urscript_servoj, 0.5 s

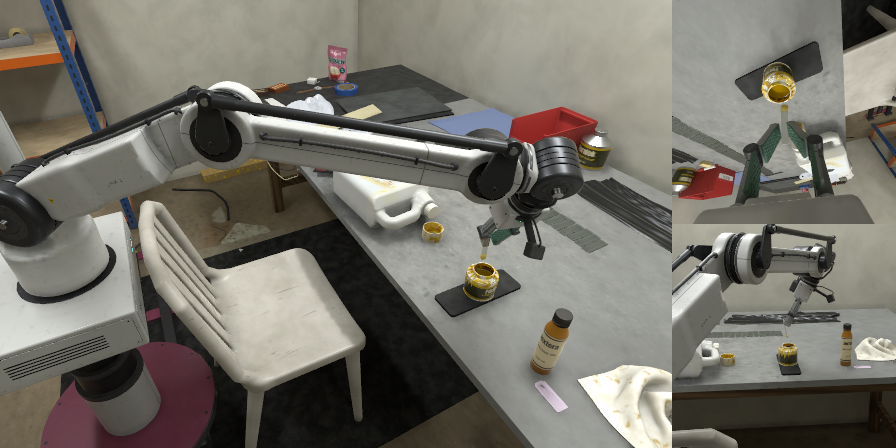R joints 32 68 98 25 97 75, 841 -386 159, 11 42 -90, -96 27 0, 11. Torso joints 201. Base. Camera 273 -856 713, 34 72 -60, 90 -44 -2
servoj([0.5590, 1.1903, 1.7127, 0.4321, 1.6978, 1.3101])
rq_move(232)
set_torso([0.201])
set_base([0.000, 0.000, 0.0000])

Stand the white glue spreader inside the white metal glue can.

servoj([0.5853, 1.2637, 1.8118, 0.5307, 1.6930, 1.3621])
rq_move(238)
